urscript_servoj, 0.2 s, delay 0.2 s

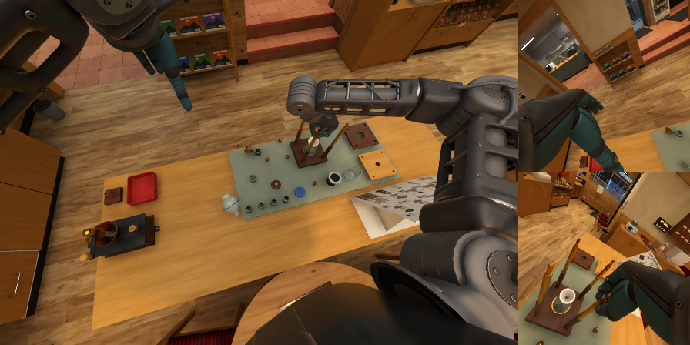R joints 91 67 -102 114 74 -116 159, 422 -406 272, -1 -1 -100, -41 -91 1, 3, tips 16 36 124, 25 57 126, 6 52 125, -10 43 55. L joints 110 14 -77 89 73 -98 72, 531 -38 564, 0 0 -100, -100 0 0, 96, tips 15 12 123, 21 -106 124, 4 -106 125, -13 -107 122. Torso joints 497. Head -31 67. Camera 210 -30 797, 33 -20 -92, -52 -86 0
servoj([1.5953, 1.1719, -1.7764, 1.9881, 1.2860, -2.0221, 2.7824]) # right
rq_move(246) # right
set_thumb([0.016, 0.036, 0.124]) # right
set_index([0.025, 0.057, 0.126]) # right
set_middle([0.006, 0.052, 0.125]) # right
set_ring([-0.010, 0.043, 0.055]) # right
servoj([1.9123, 0.2480, -1.3441, 1.5552, 1.2709, -1.7101, 1.2533]) # left
rq_move(0) # left
set_thumb([0.015, 0.012, 0.123]) # left
set_index([0.021, -0.106, 0.124]) # left
set_middle([0.004, -0.106, 0.125]) # left
set_ring([-0.013, -0.107, 0.122]) # left
set_torso([0.497])
set_head([-0.5415, 1.1713])

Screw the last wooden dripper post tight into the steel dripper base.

servoj([1.6077, 1.2732, -1.7950, 2.1442, 1.0709, -1.9132, 2.4395]) # right
rq_move(194) # right
set_thumb([0.015, 0.027, 0.124]) # right
set_index([0.024, 0.065, 0.126]) # right
set_middle([0.006, 0.066, 0.125]) # right
set_ring([-0.010, 0.041, 0.061]) # right
servoj([1.9119, 0.2481, -1.3441, 1.5561, 1.2710, -1.7103, 1.2542]) # left
